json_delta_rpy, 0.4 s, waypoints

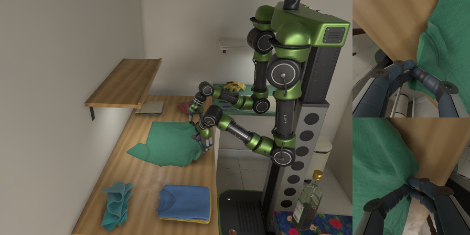R 396 -144 58, -11 0 -99, -92 -38 10, 0, tips 0 -8 145, 12 4 147, -12 3 147. L 353 103 74, -11 0 -99, 72 -69 -8, 0, tips 0 7 145, 12 -3 147, -12 -3 146. Base. Camera 395 1179 891, 8 -86 -51, -100 -9 -1

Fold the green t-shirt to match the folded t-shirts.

{"right": {"position": {"x": 9.6, "y": -1.9, "z": 13.3}, "rotation": {"roll": 0.2, "pitch": 3.9, "yaw": 1.3}, "thumb": {"thumb_x": 0.0, "thumb_y": 23.6, "thumb_z": -13.1}, "index": {"index_x": 0.0, "index_y": -18.1, "index_z": -10.1}, "middle": {"middle_x": 0.0, "middle_y": -18.6, "middle_z": -10.0}}, "left": {"position": {"x": 14.4, "y": -0.1, "z": 20.7}, "rotation": {"roll": 0.0, "pitch": 3.9, "yaw": -1.1}, "thumb": {"thumb_x": 0.0, "thumb_y": -24.0, "thumb_z": -14.0}, "index": {"index_x": 0.0, "index_y": 20.1, "index_z": -11.3}, "middle": {"middle_x": 0.0, "middle_y": 17.9, "middle_z": -10.0}}, "base": {"forward": 0.1, "left": 0.0, "turn_left": 0.0}}
